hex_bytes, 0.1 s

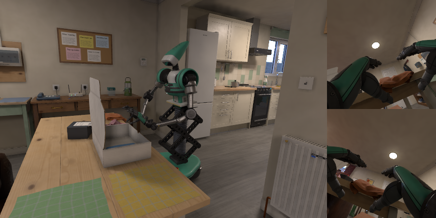R -322 395 1572, -55 16 -82, -16 -98 -9, 96, tips 15 -12 123, 21 104 125, 4 106 125, -13 107 122, -28 104 102. L -275 393 1488, -99 15 1, 15 98 9, 96, tips 15 12 123, 21 -104 125, 4 -107 125, -12 -107 121, -28 -104 103. Base. Camera 1205, 1 21 98, 100 -3 0

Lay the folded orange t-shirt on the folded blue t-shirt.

7D87F28388008008000008008008008008008008008008008008008008008008007DC80E839800800800000800800800800800800800800800800800800800800800800800800
